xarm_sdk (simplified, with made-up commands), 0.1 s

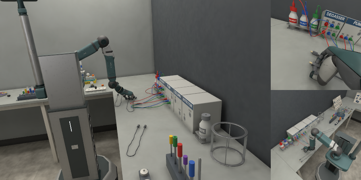R 175 -475 -4, 40 -14 -91, -33 -94 0, 2, tips 18 34 106, 18 58 107, 7 44 67. Base. Camera -1425 -339 588, 95 -11 -30, -14 -99 -8
arm.set_servo_cartesian([175.2, -474.8, -4.3, 179.9, -25.0, -19.4])
arm.set_gripper_position(15)
arm.move_thumb(18.0, 34.2, 105.7)
arm.move_index(18.4, 57.7, 106.9)
arm.move_middle(6.7, 44.2, 66.9)
base.move(0.0, 0.0, 0.0)

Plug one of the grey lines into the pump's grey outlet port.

arm.set_servo_cartesian([175.1, -474.9, 3.6, 179.9, -24.9, -19.5])
arm.set_gripper_position(0)
arm.move_thumb(20.1, 52.2, 94.7)
arm.move_index(22.4, 40.7, 96.9)
arm.move_middle(6.7, 44.2, 63.9)
base.move(-0.1, 0.0, 0.0)
